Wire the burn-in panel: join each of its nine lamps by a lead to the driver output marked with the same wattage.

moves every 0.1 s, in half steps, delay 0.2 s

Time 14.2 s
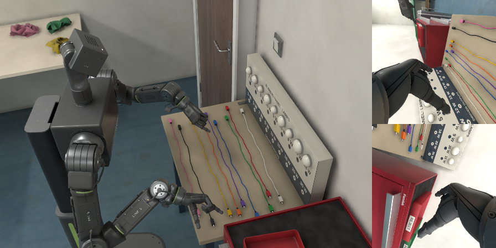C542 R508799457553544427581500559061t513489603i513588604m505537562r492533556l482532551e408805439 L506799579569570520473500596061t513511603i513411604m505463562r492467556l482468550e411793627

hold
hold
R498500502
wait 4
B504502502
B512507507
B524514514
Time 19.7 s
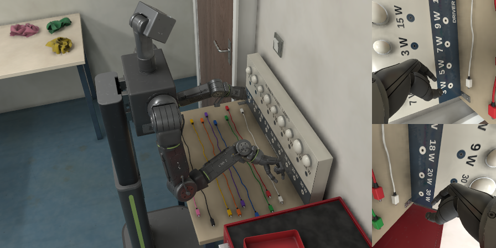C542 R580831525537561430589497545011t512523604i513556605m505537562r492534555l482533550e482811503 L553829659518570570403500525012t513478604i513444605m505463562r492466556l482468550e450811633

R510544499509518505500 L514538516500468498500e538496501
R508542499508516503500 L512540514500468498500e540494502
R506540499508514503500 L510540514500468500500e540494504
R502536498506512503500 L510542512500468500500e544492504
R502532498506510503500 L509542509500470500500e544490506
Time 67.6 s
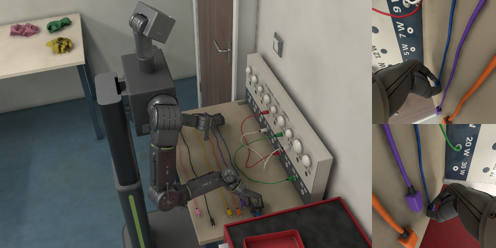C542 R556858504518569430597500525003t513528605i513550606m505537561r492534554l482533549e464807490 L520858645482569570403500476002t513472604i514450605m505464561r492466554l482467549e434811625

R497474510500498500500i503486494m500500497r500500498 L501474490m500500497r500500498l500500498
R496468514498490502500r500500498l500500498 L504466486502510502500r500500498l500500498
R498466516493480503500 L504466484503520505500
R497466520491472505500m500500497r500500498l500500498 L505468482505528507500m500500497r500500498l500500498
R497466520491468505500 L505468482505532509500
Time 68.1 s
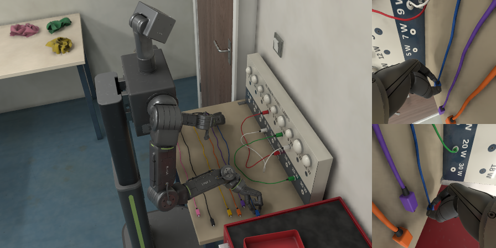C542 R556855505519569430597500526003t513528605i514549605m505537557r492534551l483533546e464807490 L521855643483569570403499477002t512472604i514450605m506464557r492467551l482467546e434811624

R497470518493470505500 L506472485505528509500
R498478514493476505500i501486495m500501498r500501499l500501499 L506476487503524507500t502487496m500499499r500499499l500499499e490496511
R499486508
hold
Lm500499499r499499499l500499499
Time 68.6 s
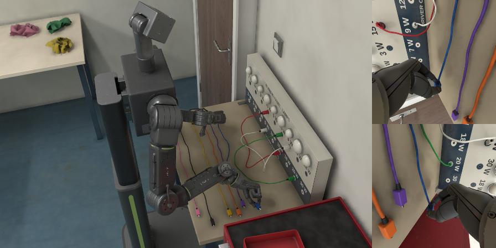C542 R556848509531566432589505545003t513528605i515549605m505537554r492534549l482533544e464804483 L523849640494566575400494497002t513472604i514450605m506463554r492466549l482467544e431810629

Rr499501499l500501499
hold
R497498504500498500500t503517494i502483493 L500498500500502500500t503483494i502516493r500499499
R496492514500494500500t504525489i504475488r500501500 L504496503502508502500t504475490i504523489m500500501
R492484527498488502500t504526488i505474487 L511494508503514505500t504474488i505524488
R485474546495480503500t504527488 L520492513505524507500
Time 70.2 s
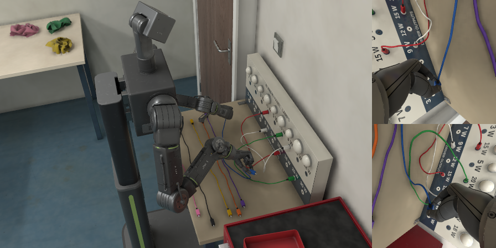C542 R553832543557561445556520580002t513529604i514549605m505538553r492536547l482535543e475806487 L537844646524561575413479545002t514470604i513450606m506462553r491464547l482465543e438804651

R521464604493454503500 L532490517505540511500
R521464604496454501500 L528494514506542511500
R521464606496454501500 L528496516506542511500
R521462606496454501500 L532500517506542511500
R523462604495454503500 L536506517505540511500
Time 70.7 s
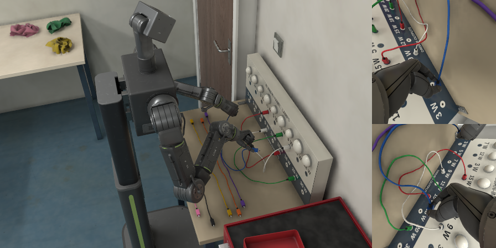C542 R558824567570560461527528592002t513529604i514549605m505538553r492536547l482535543e490808498 L544842649541561568432470567002t513470604i514450605m506462552r491464547l482465543e445796664

R526466597491456507500 L538512516505540511500
R534476588486458510500 L536516513505540511500
R547488569482464512500e594454548 L533520511506540511500
R559502551484470512500e592448536 L531520509505538509500
R562508531489478508500e574454523 L529518508505530507500
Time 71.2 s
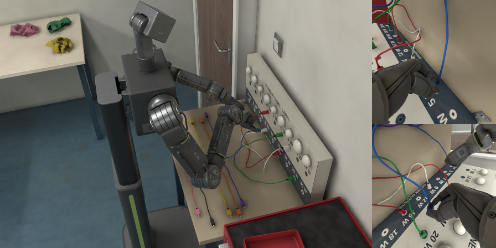C542 R563817589578560482495535594002t513529604i514549605m505538553r492536547l482535543e506804511 L553844653555562556458462583002t513470604i514450605m506462552r491464547l482465543e454787674

R554508516493486505500 L529510506503520505500
R533504507498492502500 L520504503501512504500
hold
hold
hold
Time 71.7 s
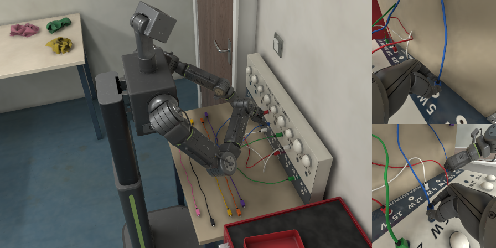C542 R575819597577563488478543588002t513529604i514549605m505538553r492536547l482535543e520796517 L560848655562563546478458588002t513470604i514450605m506462552r491464547l482465543e463782677

hold
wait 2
R499498496
R499498496 L497498495
hold
R499500496
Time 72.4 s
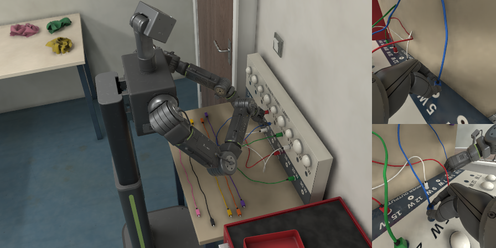C542 R575819598577563489478542588002t513529604i514549605m505538553r492536547l482535543e520796517 L560848655562564545479458588002t513470604i514450605m506462552r491464547l482465543e464782677

Lt504476489i505526487
hold
hold
hold
R506498503 L506496501500498498500
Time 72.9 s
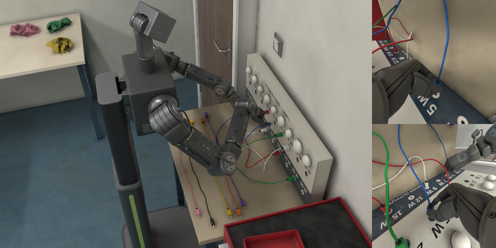C542 R575819597577563489478542588002t513529604i514549605m505538553r492536547l482535543e520796516 L560848655562564545479458588002t514471604i513450605m506462552r491464547l482465543e464782677

R511500506e516486504 L512494502
R513500506e522480503 L516494502
R512500502e523480497 L514496502502500498500
R510498497 L512498500
R509498495 L508496499
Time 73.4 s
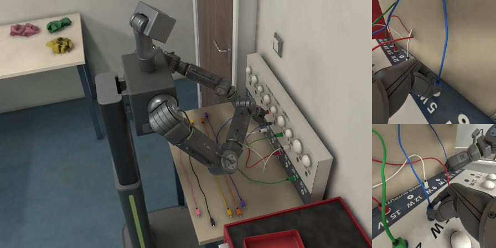C542 R577819598577563489478542588002t513529604i514549605m505538553r492536547l482535543e522794517 L561847655562563546478458588002t514471604i513450605m506462552r491464547l482465543e465782676

L506496499
hold
hold
Lt501476489
R502498498
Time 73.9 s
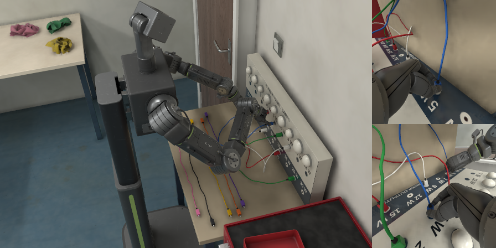C542 R578819598577563489478542588002t514529604i514549605m505538553r492536547l482535543e524793516 L563847655563563546478457588002t515471604i513450605m506462552r491464547l482465543e466782676

Rt504528487i505471484r500501499 Lt501473488i506528485
Rt504530485i506469482 Lt501471486i506530483
R504498499 L504500501
R508498497 L508500501i506530482
R514498498 L514500504
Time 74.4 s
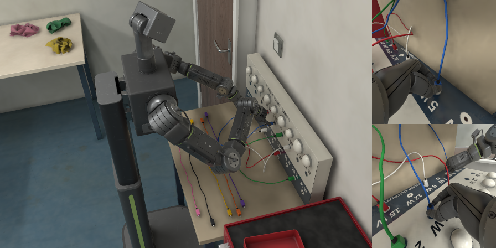C542 R578819598577563489478542588002t514529604i514549605m505538553r492536547l482535543e524792516 L563847655563563546478457588002t515470604i513450605m506462552r491464547l482465543e466782676

R518498499 L517500507
R522500499 L521500507
R525502497 L523500509
R527502498 L527500510
R527502498 L529500512t500470485i505529484
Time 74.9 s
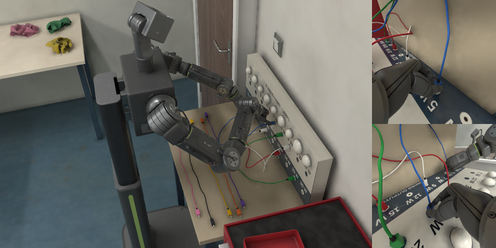C542 R579818598577563489478542588002t515529604i514549605m505538553r492537547l482535543e525792517 L564847656563563546478457588002t516471604i514451605m506462552r491464547l482465543e468782675

R529502498 L527502510
Rt501531484
hold
hold
R519502497
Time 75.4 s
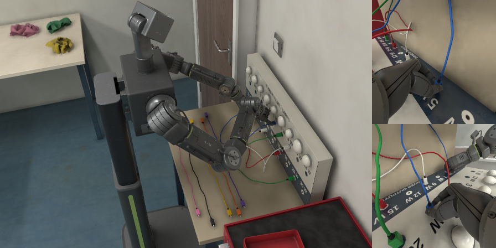C542 R581818599577563490477542588001t517530604i514550605m505538553r492537547l482535543e525791518 L566847656563563546478458588002t517470604i514450605m506462552r491464547l482465543e470782674

hold
hold
R505500497t500523489i504475488 L504498501t500477490i504524489
R494498499t500508497i501491497 L495496495t500492497i501509497
R492498499t500499500i499500500 L495496493t500501500i500499500
R492496499t500499500i499501500 L495496493t500501500
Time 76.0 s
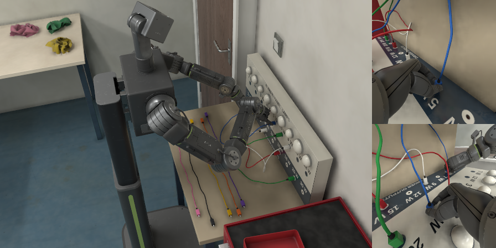C542 R581818599577563489477542588002t517530604i514550606m505538553r492537547l482535543e525791518 L566847656563563546478458588002t517471604i514450605m506462552r491464547l482465543e470782674

R486488498t500499500i500502500 L487488492t500501500i500498500
R476480501t500499500i500502500 L480480487t500501500i500498500
R463470503t499495500i500505500m500500501r500499501l500500501 L471470480t499505500i500495500m500500501r500501501l500500501
R455466504t498494500i500505500m500500502l501498502 L466466473t497506500i499495500m500501505r500502503
R459466504t497495500m500499506r500498505l500499503 L466468473r500501505l501502504
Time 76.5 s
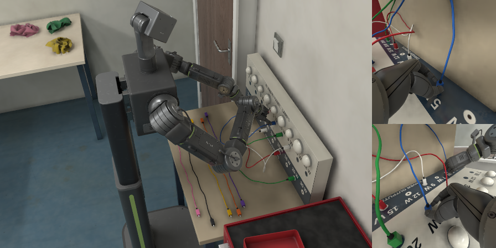C542 R579817599577563489478542588007t517526604i513553606m505538553r492537547l482535543e525792517 L564845655563562546478457588007t517474605i514447605m506462552r491464547l482465543e467782676

R465472503t497498500m500500505r500499503e506494499 L471472480t497502500m500500505l501503504
R480482501m500500505r500498504l500499505e508492497 L482482485r500500502l500501504
R490492499m500500502r500499504 Lm499499503r500500502l500500503
Rm500500502 Lm499500502
Rm500500502 L498498498r500500502
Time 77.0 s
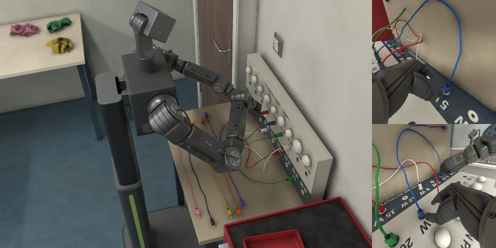C542 R571811600577563489478542588014t513521604i513558606m506537559r492534552l482533548e525791517 L558839651563562546477457588014t513479605i513442606m506463559r492466552l482467548e462781678

Rr500500501 Lm500500501r500500502l500500501
R497498495i499498499m500499502r500500501l500500501 L496498497500498500500t499499500i500502500m500501502
R487496494507502497500t499501500 L489498494498492498500t500494499i501506499m500501501
R476496486513506496500 L479496493497484495500t500499500i500501500m500500501
R461498474522512491500 L465494491495474493500m500500501
R451502459526520490500t500501500 L453490491495466491500
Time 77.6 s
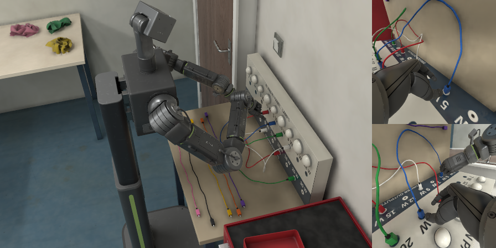C542 R571811600577563489478542588013t513521604i513556605m506536562r492533555l482532550e525792516 L558839650562562547476458587011t513478604i513444605m505463562r492466555l482467550e461781678

R450510442526528490500 L449492493494460489500
R455520431523536491500 L448494497494458487500
R463530422519540493500 L449498501494456487500
R470534417517542494500 L451500505494456487500
R472536413515544496500 L450502507494456489500
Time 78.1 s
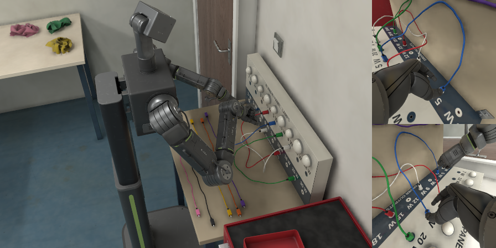C542 R562812591579560488495527596011t512522604i512556605m506536563r492533555l482532550e514799506 L549838649554561558453464581012t513478605i513443606m505464562r492466555l482467550e451786675

R472538411513544496500 L448504509494456489500
R472538411513544496500 L446504508494456489500
R474538411511544495500 L446504510494456487500
R474538411512544498500e420510464 L448504511496456487500
R475538409512546498500e405512474 L448504513496456487500
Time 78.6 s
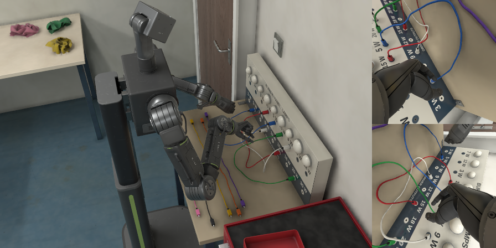C542 R556820572574560470526515595011t512522604i512556605m506536563r492533555l482532550e498804494 L537839652538561570427473563012t513478605i513443606m505464562r492466555l482467550e440792669

R473538409512544498500e404508476 L448504513495456489500
R473540409512546498500e399506483 L446504512494456489500
R475540409512544498500e400500490 L446504510494456489500
R475540409512544498500 L448506511494456489500
R475538407513544496500 L452506511494458489500
